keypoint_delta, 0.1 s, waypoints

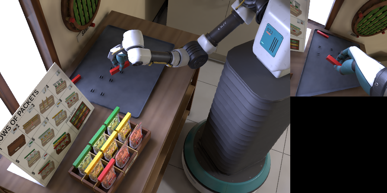R -109 1054 912, 7 99 -12, -68 14 72, 8, tips 17 38 125, 22 62 124, 5 60 121, -10 40 66, -22 39 59. Base. Camera 2044, 0 82 58, 100 0 0

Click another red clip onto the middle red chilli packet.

R491492495493501503504499494t501526489i499487496m500488493r500500501l500500500 B500500500
